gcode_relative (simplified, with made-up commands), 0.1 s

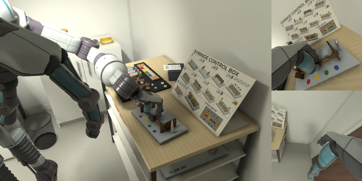R 591 -364 534, 0 0 -100, 100 0 0, 119, tips 21 -14 152, 30 130 154, 6 130 155. L 696 217 47, 3 3 -100, -78 -63 -4, 8, tips 20 -43 153, 34 -71 155, 9 -72 154. Base. Camera 769 -581 729, -16 82 -54, 99 15 -7

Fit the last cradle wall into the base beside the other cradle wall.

T2 G91 G1 X0.0 Y0.0 Z0.0 A0.0 B0.0 C0.0 S13.2
T2 M100 (thumb) 0.9 -1.5 0.0
T2 M100 (middle) 0.0 -0.9 -0.1
